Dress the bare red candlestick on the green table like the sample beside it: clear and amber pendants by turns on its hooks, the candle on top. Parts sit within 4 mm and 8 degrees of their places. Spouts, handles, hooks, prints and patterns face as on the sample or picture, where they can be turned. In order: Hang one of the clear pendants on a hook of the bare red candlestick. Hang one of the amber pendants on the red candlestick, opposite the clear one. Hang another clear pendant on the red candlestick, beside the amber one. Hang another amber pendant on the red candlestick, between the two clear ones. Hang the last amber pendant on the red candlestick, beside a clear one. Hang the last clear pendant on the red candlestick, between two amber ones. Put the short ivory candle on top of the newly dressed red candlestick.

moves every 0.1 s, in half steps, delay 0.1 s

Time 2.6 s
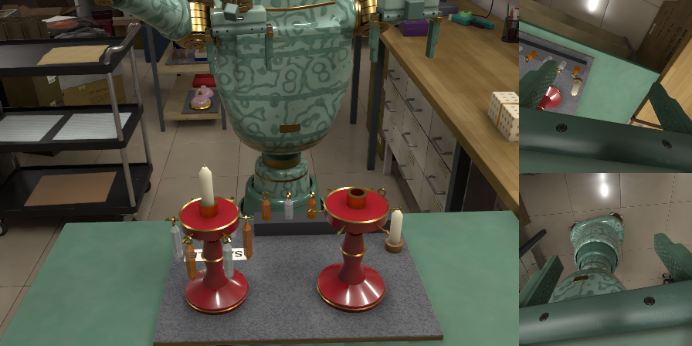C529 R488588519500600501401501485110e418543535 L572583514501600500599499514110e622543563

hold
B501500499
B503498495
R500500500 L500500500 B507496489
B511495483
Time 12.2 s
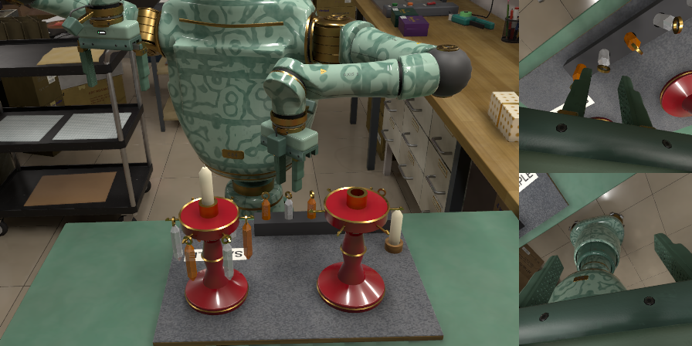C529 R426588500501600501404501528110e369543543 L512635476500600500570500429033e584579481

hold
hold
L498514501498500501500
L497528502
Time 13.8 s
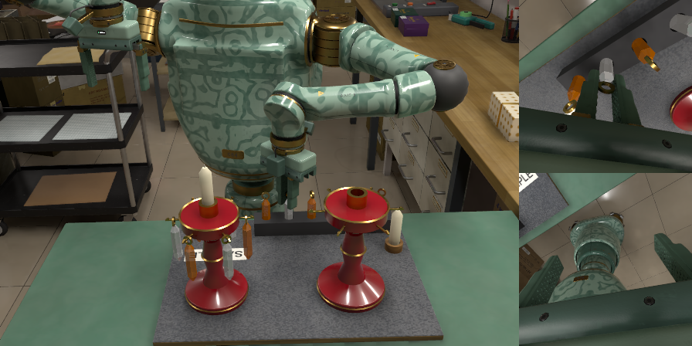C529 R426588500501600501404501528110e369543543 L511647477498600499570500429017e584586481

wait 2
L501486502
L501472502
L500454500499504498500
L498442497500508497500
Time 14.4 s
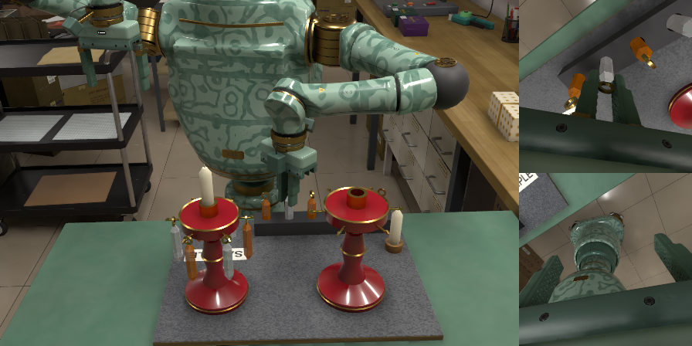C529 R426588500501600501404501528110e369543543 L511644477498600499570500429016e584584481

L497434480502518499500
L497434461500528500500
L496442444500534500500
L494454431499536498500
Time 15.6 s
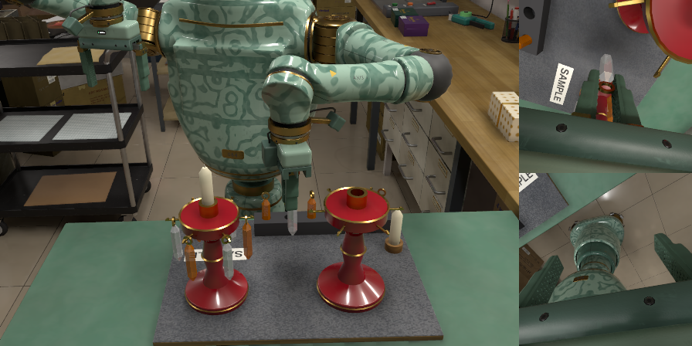C529 R426588500501600501404501528110e369543543 L511623439500600500514500401016e573579475

L515504465497516500500
L509504480499508498500
L504502492499504498500
L502500499
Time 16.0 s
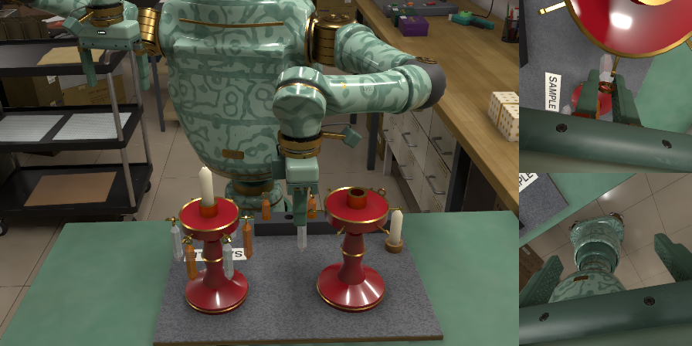C529 R426588500501600501404501528110e369543543 L514624431500600499501499400016e571582474

hold
hold
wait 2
L503500500
L508500501
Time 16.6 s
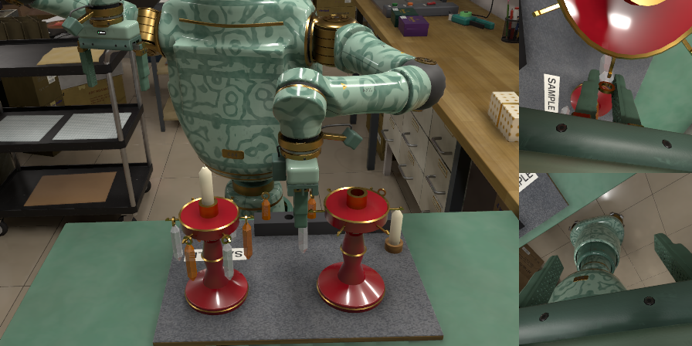C529 R426588500501600501404501528110e369543543 L514624430500600499500499400016e571582474

L514500502501500502500
L517500502
L520500502
L521500501
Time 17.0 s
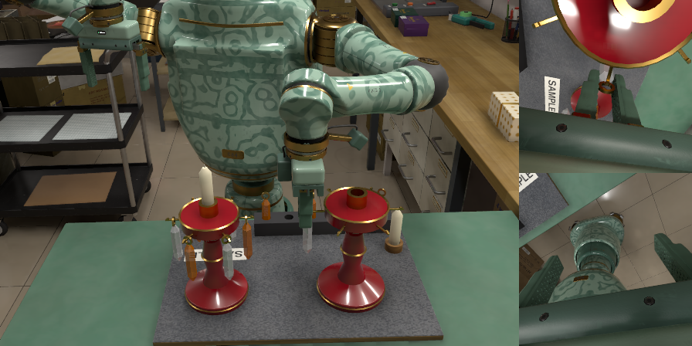C529 R426588500501600501404501528110e369543543 L516625430499600499500499400016e573582475

L517504502
L511508501
hold
hold
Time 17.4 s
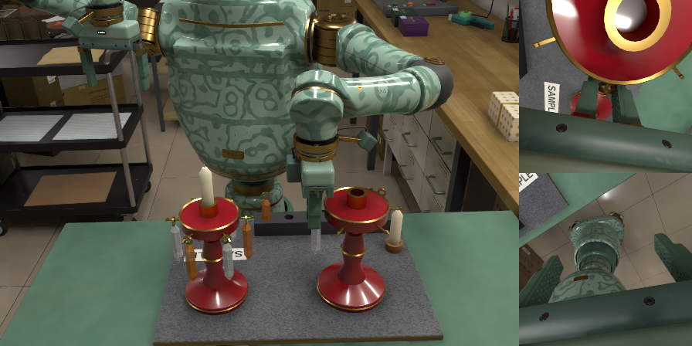C529 R426588500501600501404501528110e369543543 L520626430499600499500499400016e575583476

hold
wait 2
L500498503
hold
hold
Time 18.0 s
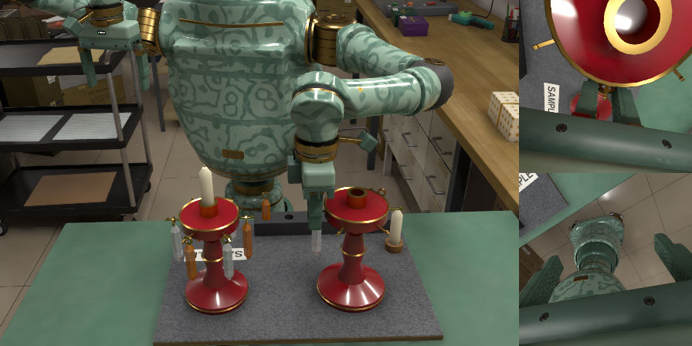C529 R426588500501600501404501528110e369543543 L520626430499600499500499400016e576583476

hold
L500498500500500500517
hold
hold
hold
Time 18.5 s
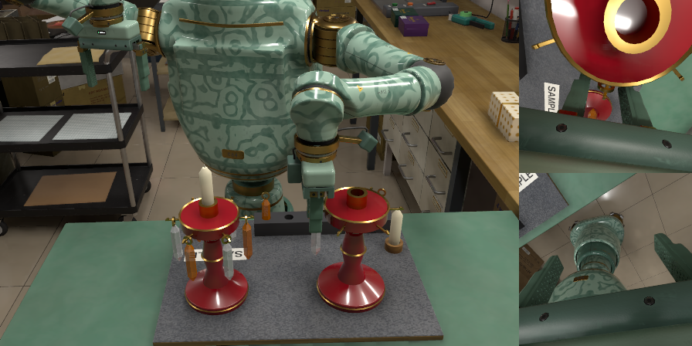C529 R426588500501600501404501528110e369543543 L520626430499600499500499400033e576583476

L498492501
L498478501
L495456509500498500500
L493434523500492500500
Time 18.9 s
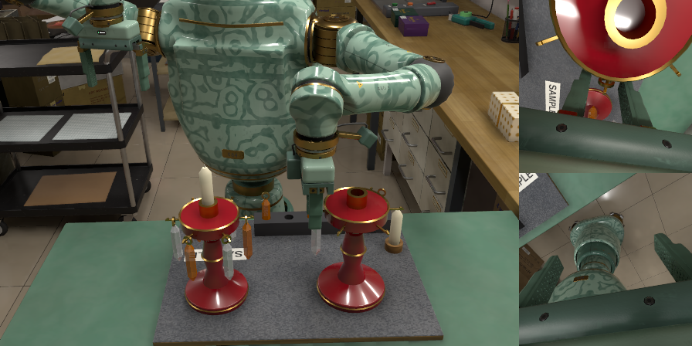C529 R426588500501600501404501528110e369543543 L520623430500600500500500400033e575582476

L494430551500488500500
L498446581500488500500
L502472598500486500500
L506496607500484500500
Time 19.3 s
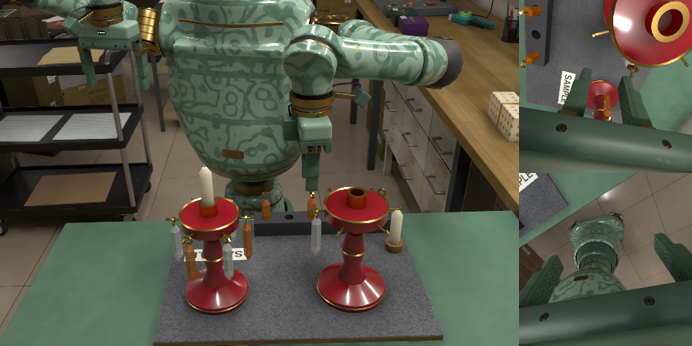C529 R426588500501600501404501528110e369543543 L519611443500600499508499400033e579574478

L509522605503486500500
L511542601503486500500
L512558592503484500500
L513568584503484500500
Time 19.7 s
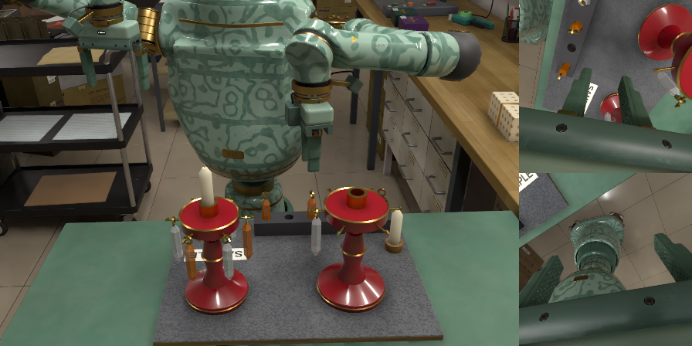C529 R426588500501600501404501528110e369543543 L521617464500600498519498402033e589573485

L512574570503486500500
L509570549503490500500
L504556530501492502500
L501538514500494500500
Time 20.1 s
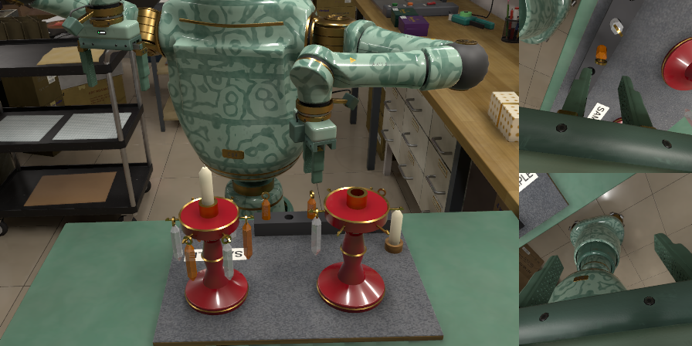C529 R426588500501600501404501528110e369543543 L524630476500600499527499404033e595579489

L501518504
L500506503
hold
hold
hold
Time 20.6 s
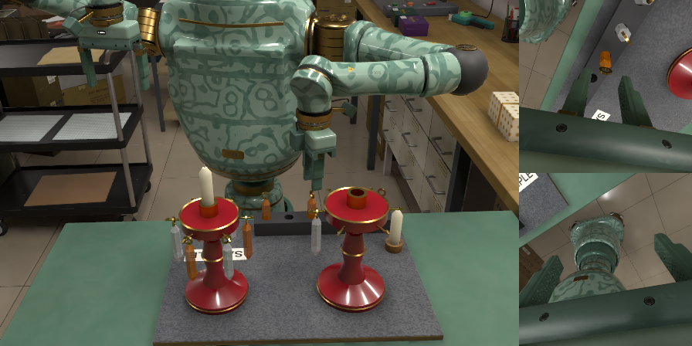C529 R426588500501600501404501528110e369543543 L524635478500600499530500405033e595581490

L500514500
L501530502
L501538502
L501538502
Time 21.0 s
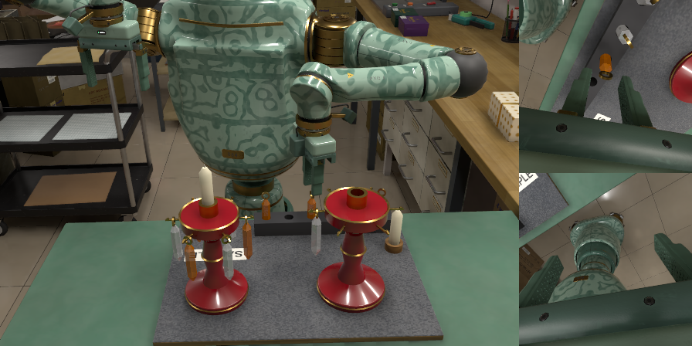C529 R426588500501600501404501528110e369543543 L524638478500600500530500405033e595583490

L500534500
L500528500
L500518500
L500510503
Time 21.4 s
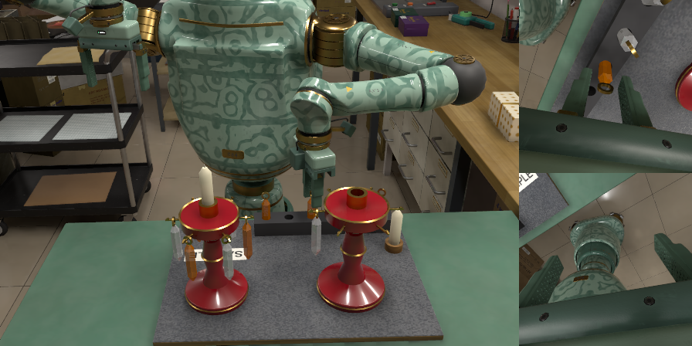C529 R426588500501600501404501528110e369543543 L524646478500600500530500405033e595587490

hold
hold
L500498500500500500476
hold
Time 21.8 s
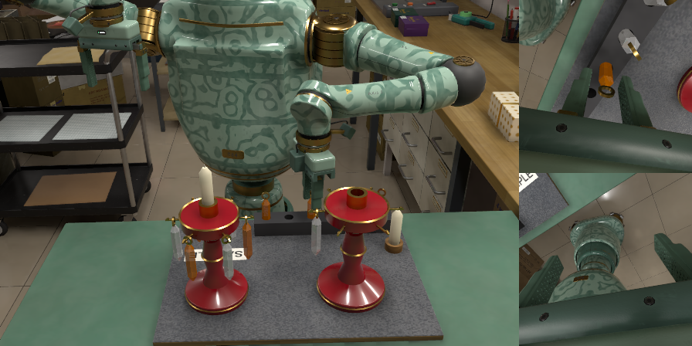C529 R426588500501600501404501528110e369543543 L524647478500600500530500405033e595587490

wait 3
L501500502
hold
hold
L500484500
L500466500
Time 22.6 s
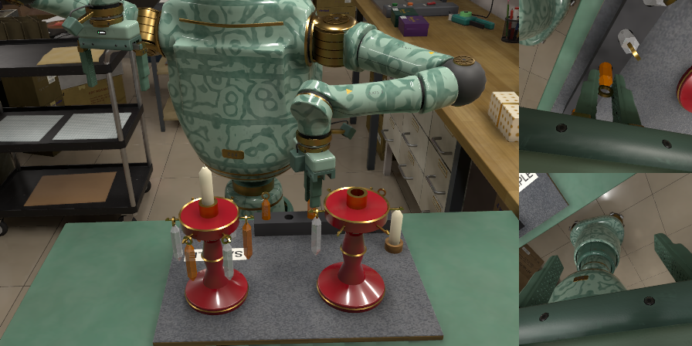C529 R426588500501600501404501528110e369543543 L524646478500600500530500405017e595587490

L502446499500502500500
L508434494500504500500
L528426478500508500500
L550428460500510500500
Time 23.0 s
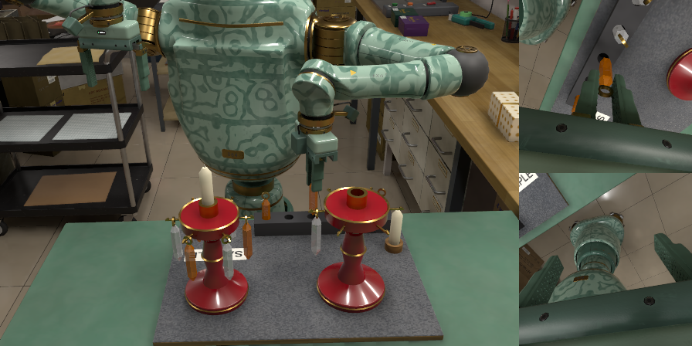C529 R426588500501600501404501528110e369543543 L525635477500600499528499404017e596582491

L570438447500512500500
L581452441502514499500
L587470439500514497500
L591482438499512498500
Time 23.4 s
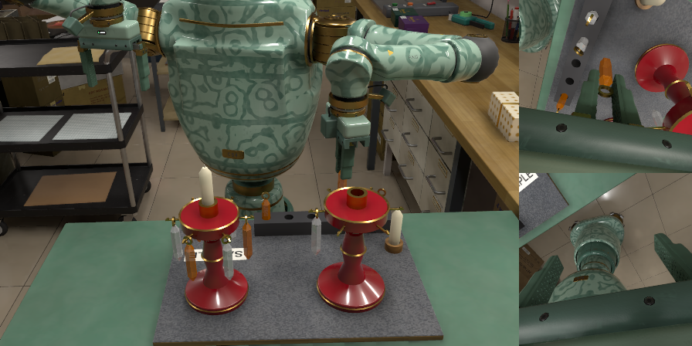C529 R426588500501600501404501528110e369543543 L539623465499600500519500402017e603578498

L591494435499512498500
L589502429499514498500
L572508420499514498500
L553514409499512498500
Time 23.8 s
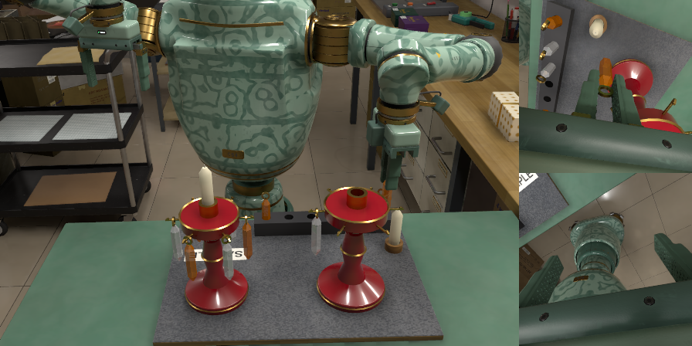C529 R426588500501600501404501528110e369543543 L557622450499600500509500400017e607579503

L524516412499512498500
L502514422499510498500
L492510448498506497500
L491506469497504500500
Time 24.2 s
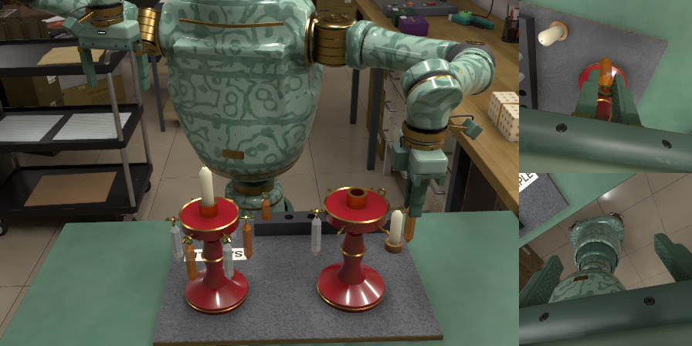C529 R426588500501600501404501528110e369543543 L562624433499600501501501400017e601581495

L494502487497502500500
hold
hold
hold
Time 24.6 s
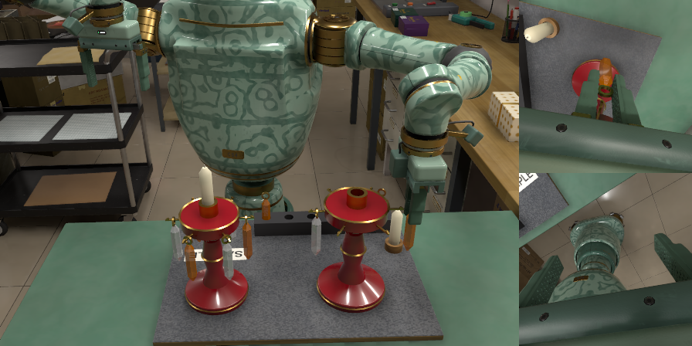C529 R426588500501600501404501528110e369543543 L561625430499600500500500400017e598581492

L498500501
hold
hold
L500500500
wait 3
L490498500
L483498501
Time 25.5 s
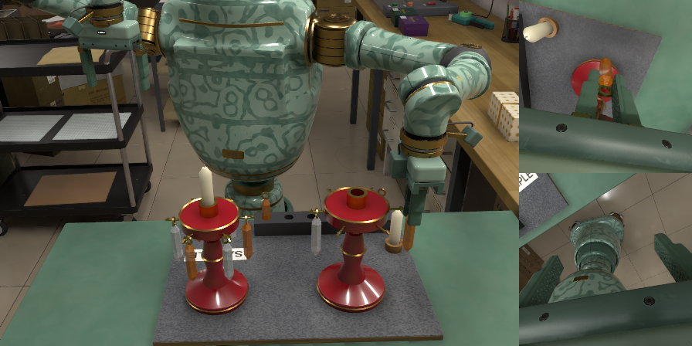C529 R426588500501600501404501528110e369543543 L561625430499600500500500400017e598582492

L477498500
L480498501
L480500501
L480500501
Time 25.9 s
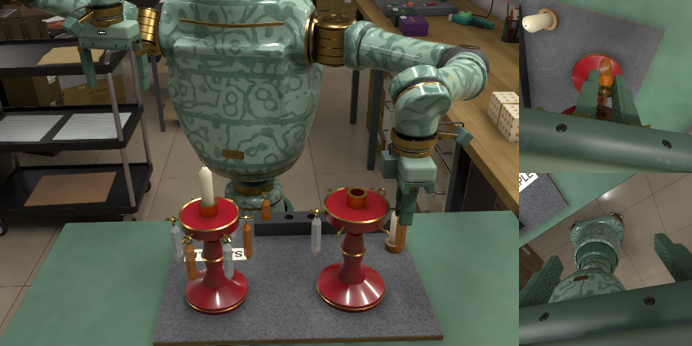C529 R426588500501600501404501528110e369543543 L557625430500600500500500400017e596581491

L483504501
L490506500
hold
hold
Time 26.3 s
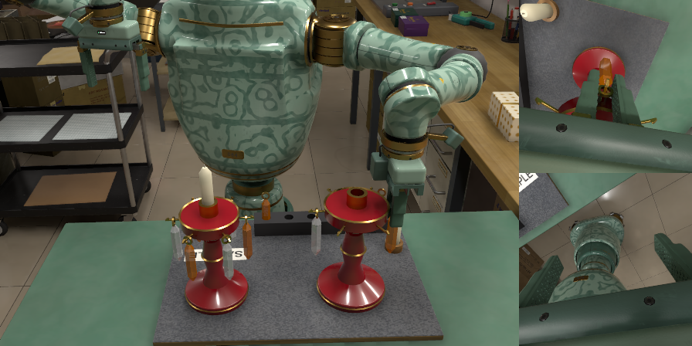C529 R426588500501600501404501528110e369543543 L553626430499600500500500400017e595582489

L501500502
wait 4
L501498502
hold
hold
hold
L500500500500500500517
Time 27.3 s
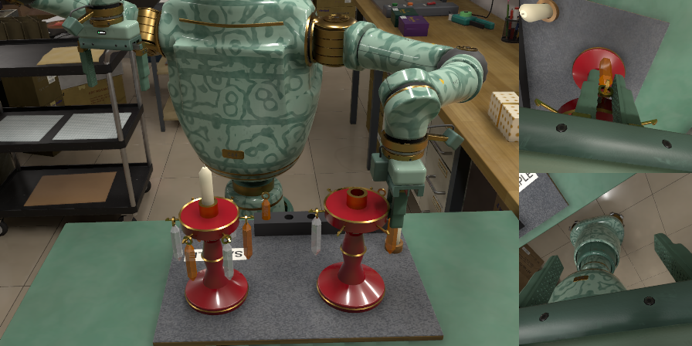C529 R426588500501600501404501528110e369543543 L553626430499600500500500400017e595582489

hold
hold
hold
L501490502
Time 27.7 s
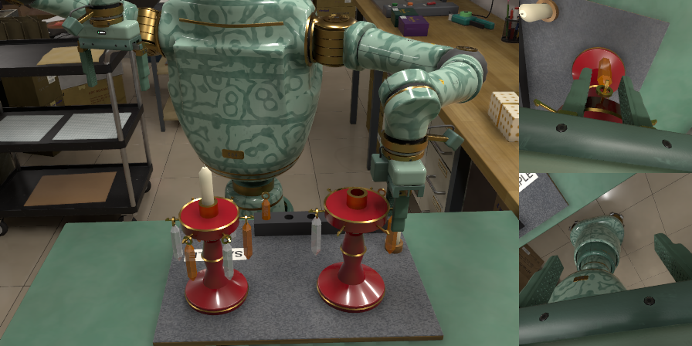C529 R426588500501600501404501528110e369543543 L553626430499600500500500400034e595582489

L504476502
L503454510500502500500
L498430527500508500500
L488426553500514500500
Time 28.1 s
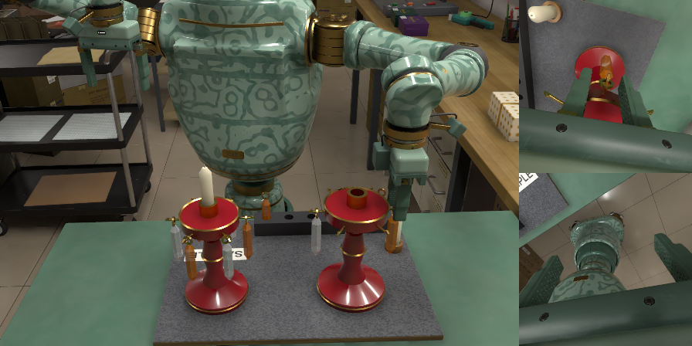C529 R426588500501600501404501528110e369543543 L554620431499600500499500400034e595580490

L475442581500516500500
L463470598500518500500
L460498604501520502500
L457522603503520500500
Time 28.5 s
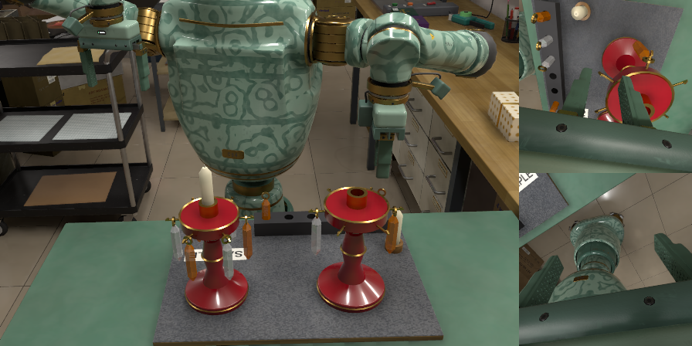C529 R426588500501600501404501528110e369543543 L549610448500600499487499401034e600575495

L456542599503518500500
L457558588503518500500
L459572584503520500500
L466574570501520502500
